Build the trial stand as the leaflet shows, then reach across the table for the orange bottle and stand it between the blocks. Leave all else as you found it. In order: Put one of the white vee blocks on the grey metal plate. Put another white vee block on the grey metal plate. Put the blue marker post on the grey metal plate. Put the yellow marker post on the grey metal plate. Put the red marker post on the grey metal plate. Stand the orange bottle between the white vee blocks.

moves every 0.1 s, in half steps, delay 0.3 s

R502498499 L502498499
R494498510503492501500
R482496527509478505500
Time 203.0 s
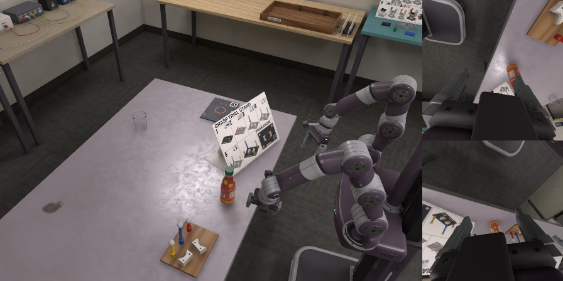C541 R615770540469594484523491403094e680671524 L552772464496594535404486526094e610678440

R474494537512470506500
R470492539512468506500
R470492539512468506500
R472494538512470507500
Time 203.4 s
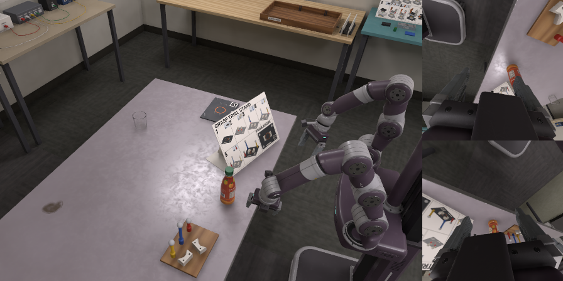C541 R612770543469594484533495406094e677671525 L552772464496594535404486526094e611678440

R472494538514470506500
R472492538513468505500
R471492536512468506500
R471492536512470507500
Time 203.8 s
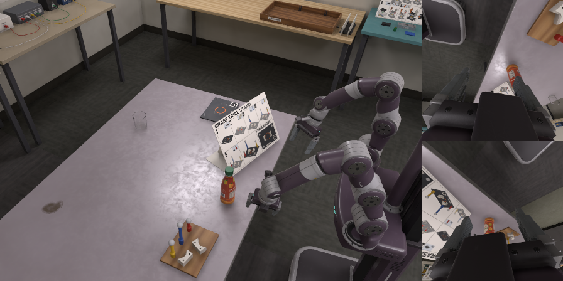C541 R605768552469594485555505417094e670671530 L552772464496594535404487526094e611678440

R472492538514470506500
R472492538513470505500
R472492538512468506500
R472492538512468506500
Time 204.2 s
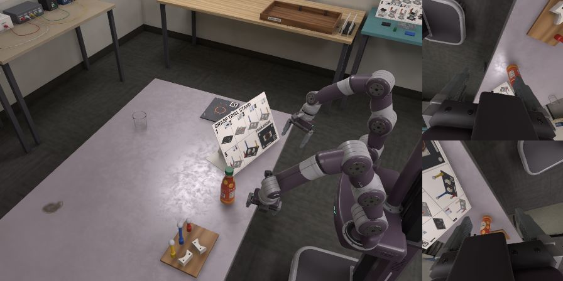C541 R598767561469594486573515434094e663672535 L552772464496594535404487526094e611678440

R472494538513470505500
R472494538514470506500
R480494527509478505500
hold
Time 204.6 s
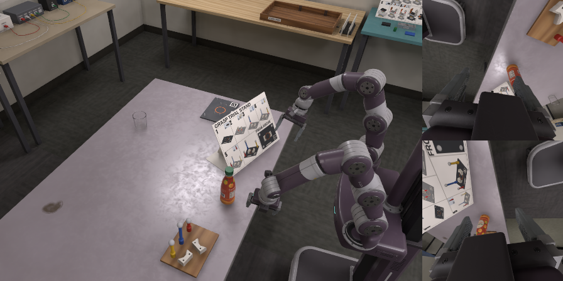C541 R592766569469594487587523456094e657674540 L552772464496594535404487526094e611678440

R501498502503498501500
hold
hold
hold
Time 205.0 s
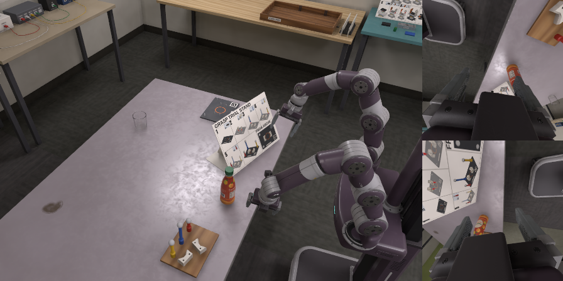C541 R588765574469594488591526469094e653676543 L552772464496594534404487526094e611678440

R502498499
R504496498
hold
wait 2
B501500501
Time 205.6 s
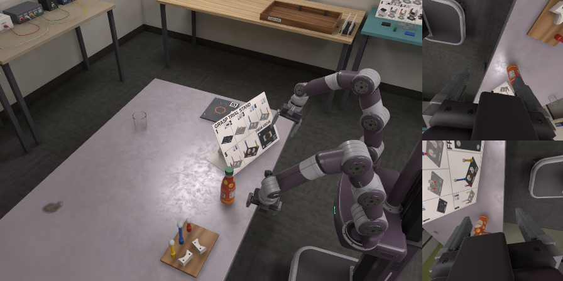C541 R588765574468594489591527469094e654675543 L552772464496594534404487526094e611678440

B506498508
B515495519
B526492532
B535490544
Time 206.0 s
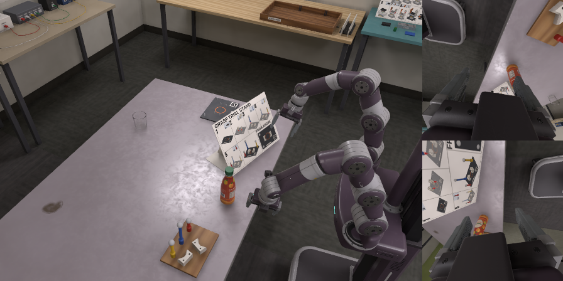C541 R588765574468594489591527469094e654675543 L552771463496594535404486526094e610678440

B544489555
B551487563
B555486569
B557486573
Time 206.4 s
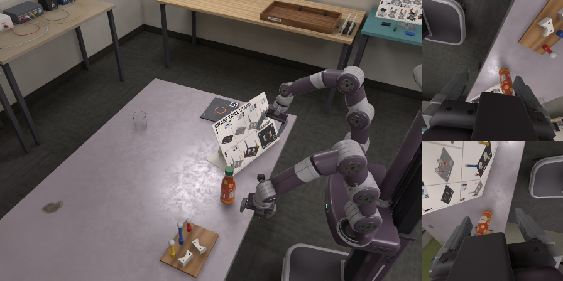C541 R571764572469594486594527478094e639675547 L545771459493594534402486517094e605678440

R501498497 B559485574
B559485573
B556486569
B550487563
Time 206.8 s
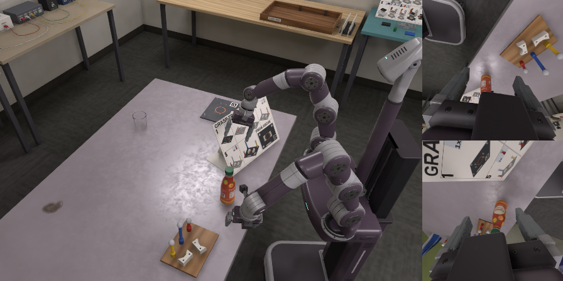C541 R527765559474594479596527500094e604675550 L528771443485594531401486494094e593678439

B544489556
B536491546
B527492534
B517495521
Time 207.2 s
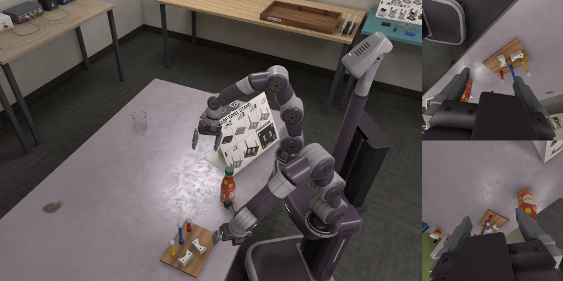C541 R492765540479594474594527520094e568675547 L517772426479594528404487474094e581678436

B507498509
hold
L504498500
hold
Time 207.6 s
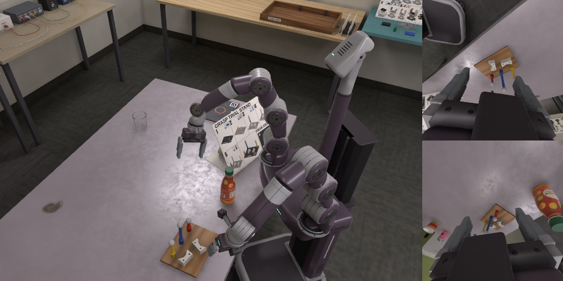C541 R478765528481594472592527528094e551675542 L513772418477594526407487465094e576677433

hold
hold
hold
hold
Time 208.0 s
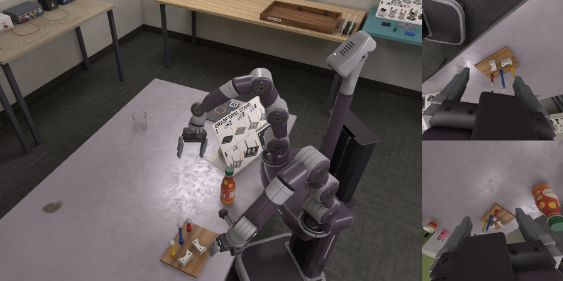C541 R479765528481594472592527528094e550675542 L514772418477594526407486465094e576678433

hold
hold
R506510480503486505480 L496504500495514504500
R510520462507472510500 L490510498493530508500
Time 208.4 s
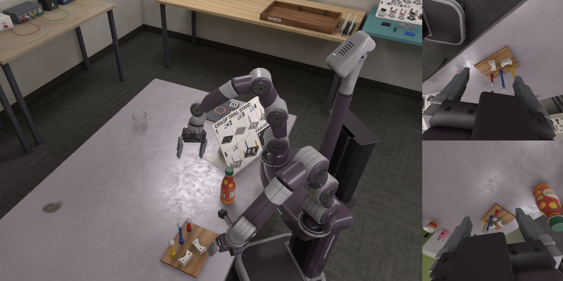C541 R479765528481594472592527528094e550675542 L514772418477594526407487465094e575678433

R511522455508466512500 L489512496492536511500
R512522452508466512500 L490512498490536511500
R511522455507466510500 L491510500492534511500
R512524456507466510500 L489510501492534511500
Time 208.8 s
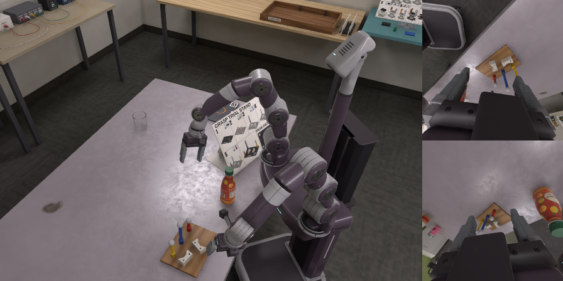C541 R480768523480594473586530542074e550676540 L512773418477594526404482480094e574678432

R511524455507468510500 L488510499490534511500
R513524454508466512500 L488512499489534510500
R511522455508466512500 L490512498491534509500
R511522455507468510500 L490510498492534511500
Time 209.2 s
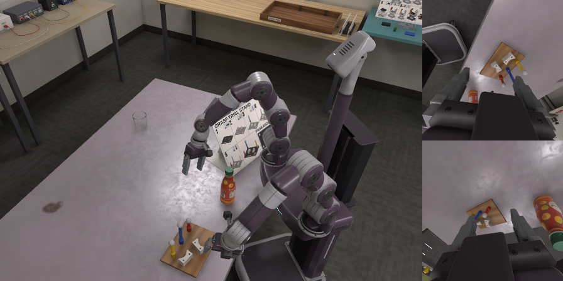C541 R482774513480594474570533564074e549677537 L509776417476594525404473507094e571680431

R511522455507466510500 L488510499492534511500
R511522455507466510500 L488512499489536510500
R510522457507468510500 L488512499489534510500
R510522457508468512500 L490510498492534511500
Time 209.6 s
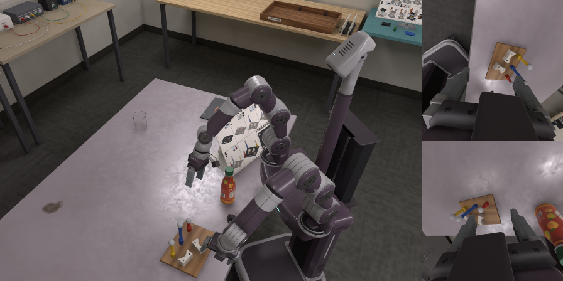C541 R484779502479594475548532581074e547678532 L507779417476594525412468534094e569682430

R511522455508466512500 L490510498492534511500
R511522455507466510500 L488510499489534510500
R511522455507466510500 L489510501489534510500
R511524455507466510500 L489512501491534509500
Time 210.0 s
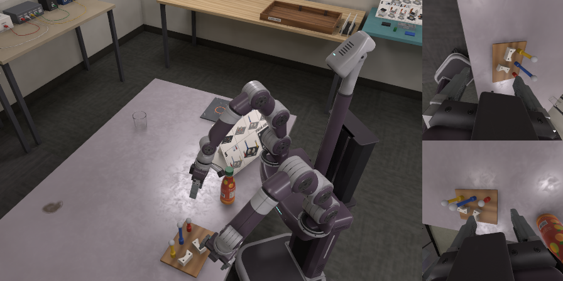C541 R486785492477594476523529593074e545680527 L504782416475594524427465559094e566684429

R511522455509468509500 L488510499491534509500
R512522456509468509500 L488510499492534511500
R510522455508466512500 L489512501492534511500
R510524455508466512500 L488510499489534510500
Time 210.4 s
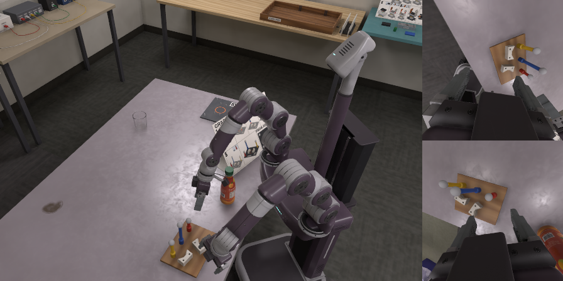C541 R488790482477594476497524597074e543683521 L501785416475594524448467579094e563686428

R511524455509468509500 L490510498489536510500
R512522456509468509500 L491510500489534510500
R511522455509466509500 L488512499489534510500
R510522455509468509500 L488510499491534509500
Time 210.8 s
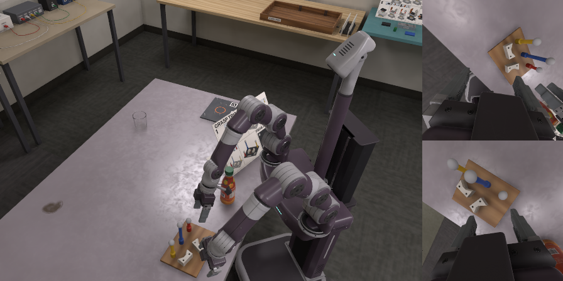C541 R490796472475594477470515594074e541687513 L498787415475594523473470592094e560688427

R510524455509468509500 L488510499491534509500
R509528458507468510500 L489510501489534510500
R501542466505478506500 L489510501489534510500
R494552474502488504500 L489510501491532509500
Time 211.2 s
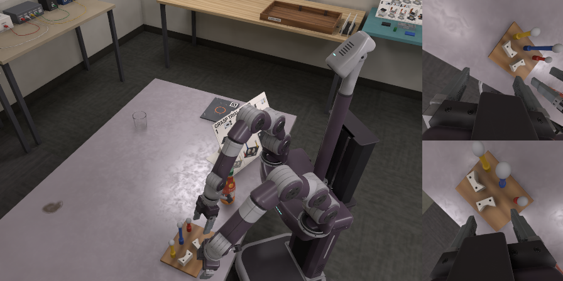C541 R492802462475594478447505585074e540692505 L495790415474594523501476597094e558691426

R493534486 L494506501494520505500
R498510496
hold
hold
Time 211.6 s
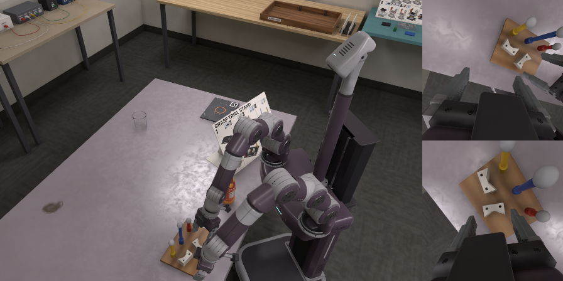C541 R492811454474594478435500576074e537700498 L493793414474594523526484595094e555693426

hold
hold
hold
hold
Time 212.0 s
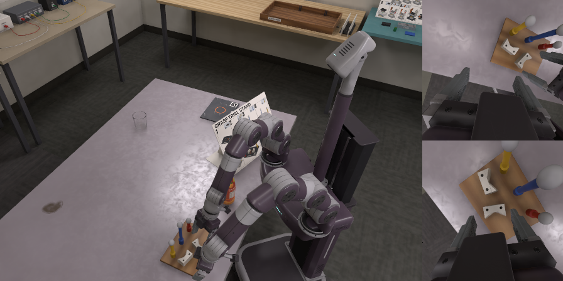C541 R492812454474594478435500576074e536701497 L493793414474594522527485595094e555693426

hold
R496522502500502500500
R492546502
R491548500501502502500 L501498502
R490538498
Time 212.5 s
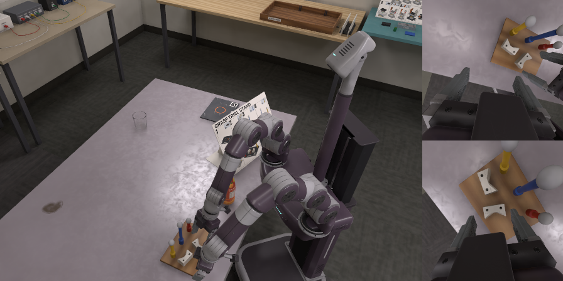C541 R492812454474594478435500576074e536701497 L493793414474594522527485595094e555693426

R491534495500500500500
R493530495
R496516495
R500504500
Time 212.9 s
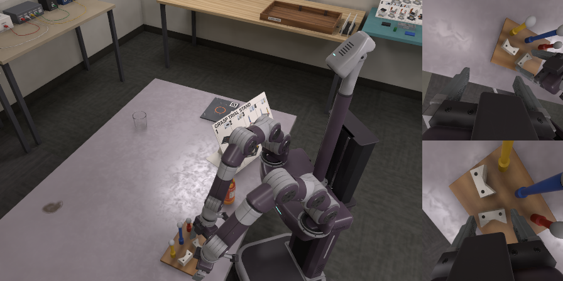C541 R489822453474594479436499577074e533709494 L493793414474594522527485595094e555693426

hold
hold
R501498502500500500460 L501498502500500500480
R501498502500500500460
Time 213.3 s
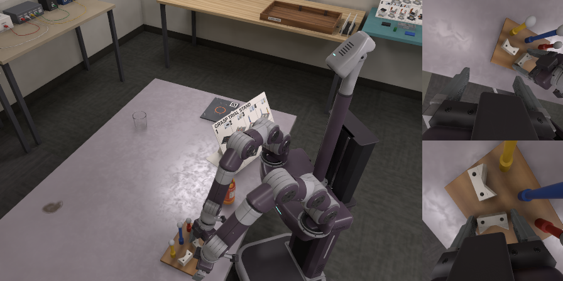C541 R488826452474594479436499577074e531713492 L493793414474594522527485595094e555693426

R501498502500500500460
R501498502500500500490
R502494504500500500490
R504466503498500501490
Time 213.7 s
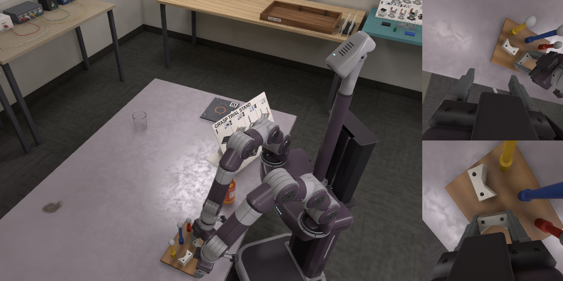C541 R488826452474594479436500577055e531713492 L493793414474594522527485595074e555693426

R502436504 L499500507500502500500
R502420514 L489512528497514504500
R502418528502500499500 L478524546493528508500
R500418542 L471530556491534509500
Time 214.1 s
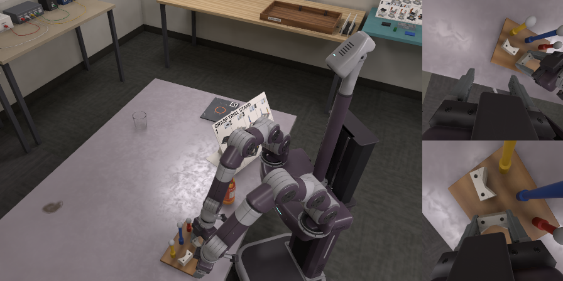C541 R488821453474594478436500577055e532711493 L493793414474594522527485595074e555693426

R500420555 L471532559491534509500
R500444573 L472532558491532509500
R497470586 L472534553491530509500
R498488597 L474548543493522508500
